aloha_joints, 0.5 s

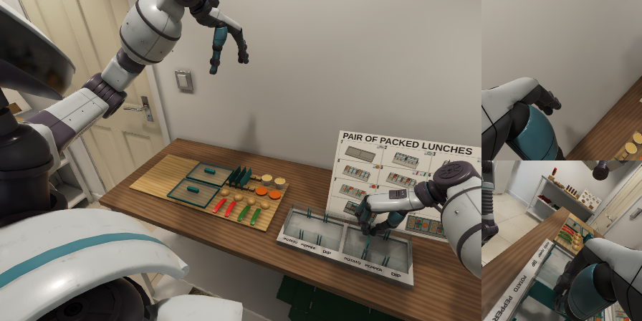R joints 91 53 -80 77 127 -79 -91, 706 -294 93, -2 16 -99, -29 94 16, 0, tips 22 48 153, 30 66 154, 6 66 154. L joints 101 45 -43 106 62 -108 43, 720 240 488, 0 0 -100, -100 0 0, 119, tips 22 14 152, 30 -130 154, 6 -130 154. Torso joints 501. Base. Camera 88 -388 716, 59 57 -57, 66 -75 -6
[1.758, 0.777, -0.743, 1.846, 1.076, -1.877, 0.754, 1.00, 0.022, 0.014, 0.152, 0.030, -0.130, 0.154, 0.006, -0.130, 0.154, 1.595, 0.933, -1.392, 1.351, 2.217, -1.381, -1.595, 0.00, 0.022, 0.048, 0.153, 0.030, 0.066, 0.154, 0.006, 0.066, 0.154, 0.501, 0.000, 0.000, 0.000]

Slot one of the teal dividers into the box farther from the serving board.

[1.759, 0.777, -0.742, 1.846, 1.077, -1.877, 0.754, 1.00, 0.022, 0.014, 0.152, 0.030, -0.130, 0.154, 0.006, -0.130, 0.154, 1.576, 0.921, -1.414, 1.329, 2.216, -1.357, -1.630, 0.00, 0.024, 0.060, 0.149, 0.030, 0.059, 0.152, 0.006, 0.063, 0.153, 0.501, 0.000, 0.000, 0.000]
